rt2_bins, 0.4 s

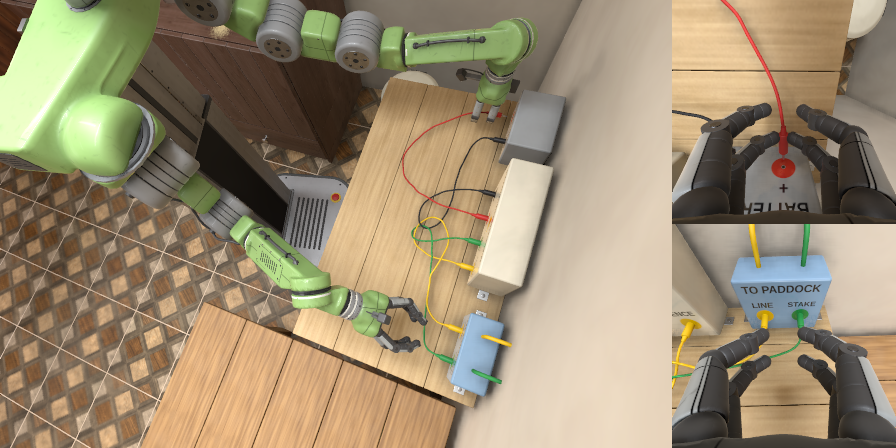R 546 -397 953, 80 -17 -58, -21 -98 0, 31, tips 18 -24 147, 18 23 147, -18 24 146, -18 -24 147. L 668 177 905, -4 1 -100, 22 98 0, 27, tips 18 21 146, 18 -22 146, -18 -12 145, -18 11 145. Base. Camera 558 -413 1847, -23 25 -94, 97 16 -20

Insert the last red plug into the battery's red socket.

0 128 128 128 128 128 128 192 128 128 128 128 128 128 128 128 128 128 128 128 136 127 129 127 128 127 200 128 128 128 128 128 128 128 128 128 128 128 128 128 128 128
